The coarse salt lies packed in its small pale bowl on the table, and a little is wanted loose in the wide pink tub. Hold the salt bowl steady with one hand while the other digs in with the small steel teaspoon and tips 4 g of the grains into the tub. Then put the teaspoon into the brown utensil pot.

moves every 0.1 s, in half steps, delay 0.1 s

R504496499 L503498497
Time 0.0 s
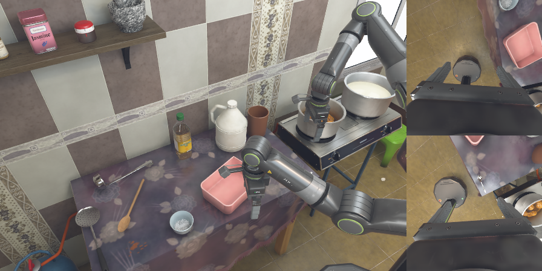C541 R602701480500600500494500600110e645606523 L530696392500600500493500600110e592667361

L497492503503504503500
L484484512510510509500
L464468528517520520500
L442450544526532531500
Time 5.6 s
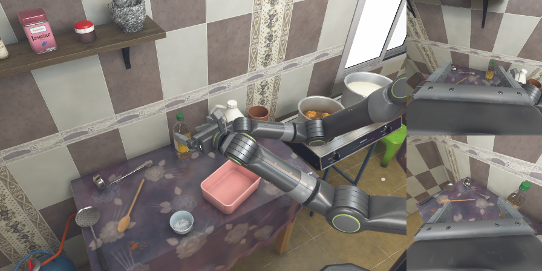C541 R479711473414547519521498598110e598693462 L486649428439528575578500563110e584655356

R460518376493494483500
R471510381495494484500
R479504390496492486500
R487502403499492489500
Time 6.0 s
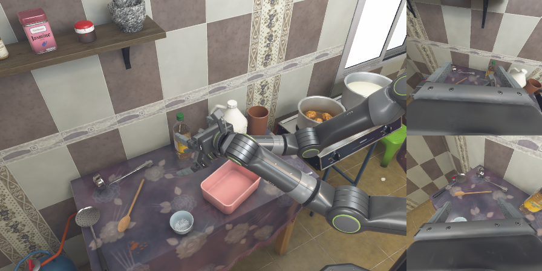C541 R470715446420558513516501599110e587687445 L487649428439528575578500563110e584655356

R493500418499494489500
R497496436501494492500
R500496454499494496500
R504498474
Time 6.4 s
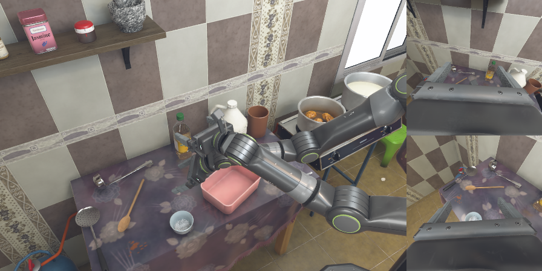C541 R468716430423564509511500599110e583682437 L487649428439528575578500563110e584655356

R504496489
hold
hold
hold
hold
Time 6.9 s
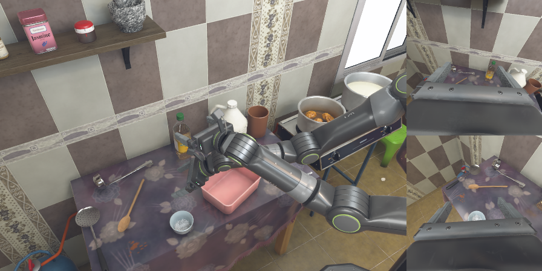C541 R468716428424564508511501599110e583682436 L487649428439528575578500563110e584655356

R505496497
R508494496
R509494497
hold
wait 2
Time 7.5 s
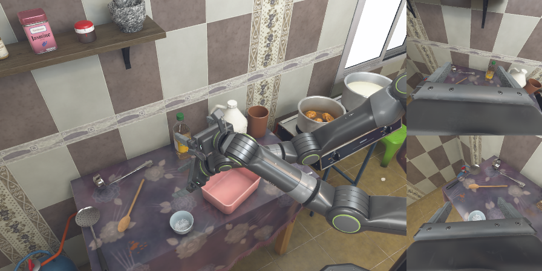C541 R468715427424564508511501599110e584683436 L487649428439528575578500563110e584655356

R503498497 L506500496
R503504497e490496497 L506506496e494498498
R505514497e490506497 L507516498e494508498
R504526499e490518497 L507526498e496518499
R504536499e490524497 L505536497e496528499
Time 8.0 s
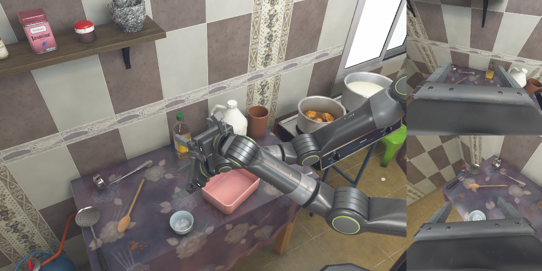C541 R468718427424564508511501599110e583686436 L487652428439528575578500563110e584659356

R504544499e490528497 L505544497e497532497
R504542499e490528497 L505544497e496532499
R505536497e490528497 L508538496e496530499
R505532497e490526497 L508534496e496528499
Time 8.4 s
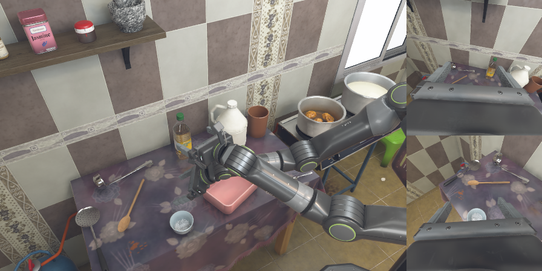C541 R468728427424564508511500599110e584695436 L486662428439528575578500563110e584668356

R505532497e490524497 L507532498e494526498
R504532499e490524497 L505532497e494526498
R503530499e490524497 L505532497e494526498
R503534499e490526497 L506536496e494528498
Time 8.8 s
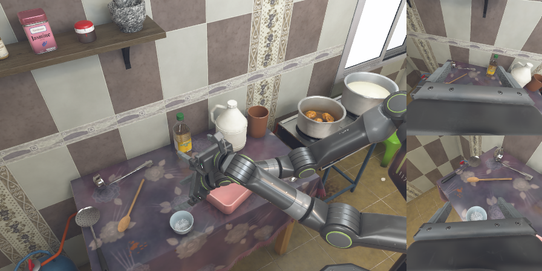C541 R468736427424564508511500599110e583703436 L487670428439528575578500563110e584676356

R504534499e490528497 L506534496e494530498
R504532499e492528498 L506532496e494528498
R505534497e490528497 L507534498e496528499
R505534497e490526497 L507536498e496528499
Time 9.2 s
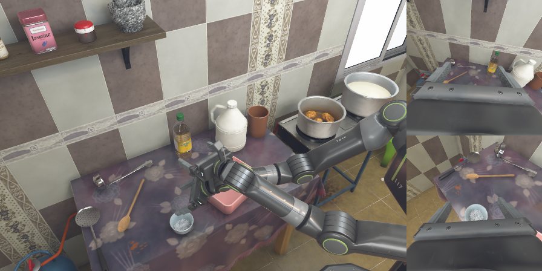C541 R468744427424564508511500599110e583711436 L487678428439528575578500563110e584685356

R505532497e490526497 L505534497e496526499
R503534499e490526497 L505534497e494526498
R503536499e490528497 L505534497e494530498
R504536499e492530498 L505536497e496532499
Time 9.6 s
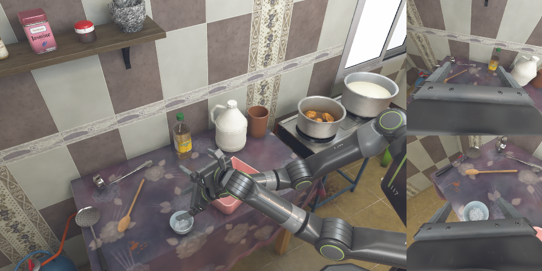C541 R468753427424564508511500599110e583719436 L487686428439528575578500563110e584693356

R504534499e492530498 L505536497e496530499
R504534499e492528498 L505536497e496530499
R504534499e492528498 L506534496e496530499
R505530497e492526498 L506532496e494528498
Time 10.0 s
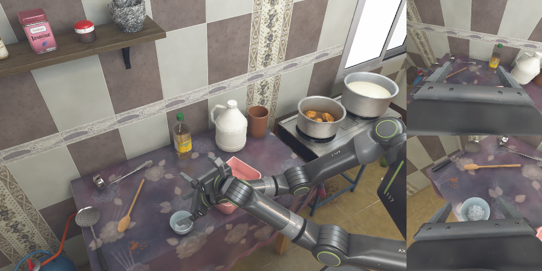C541 R468760427424564508511500599110e583726436 L487694428439528575578500563110e584699356

R503524497e490526497 L505524497e494524498
R503514497e490518497 L507514498e494516498
Re492504499
hold
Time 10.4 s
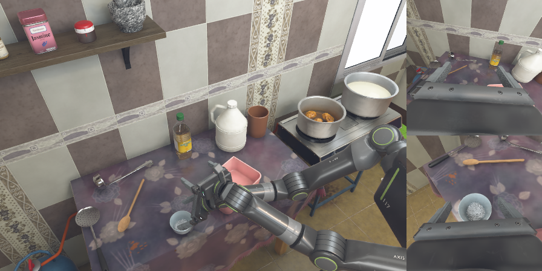C541 R468766427424564508511500599110e583734436 L487700428439528575578500563110e584707356

R504498499
hold
hold
R501508498501500498500
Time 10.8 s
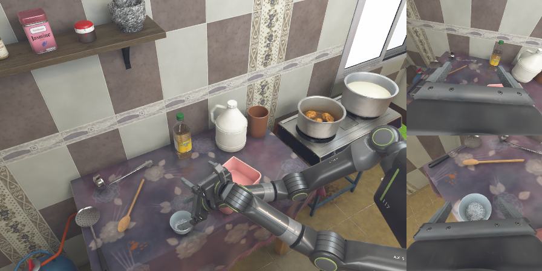C541 R468766427424564508511501599110e583733436 L487700428439528575578500563110e584706356

R496518499
R492532498
R490546497502500501500
R494546498
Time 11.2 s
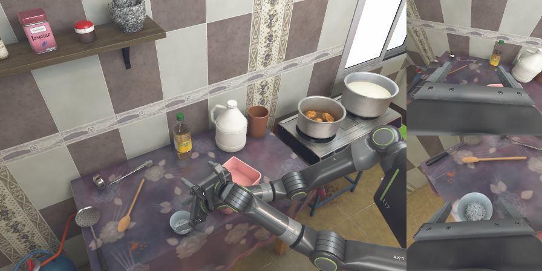C541 R467771427424565508511500599110e581731435 L487700428439528575578500563110e584706356

R500542500
R504530499 L505498497
R507516498
R509504499
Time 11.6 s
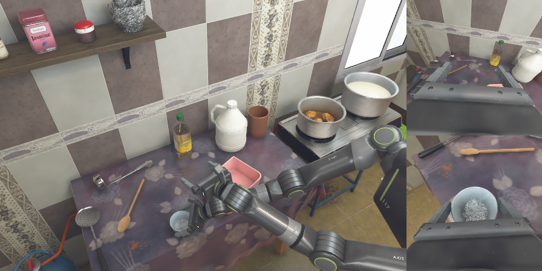C541 R465782427424564508511499599110e576722431 L487700428439528575578500563110e584706356

R511498499
hold
R511492499500500500479
hold
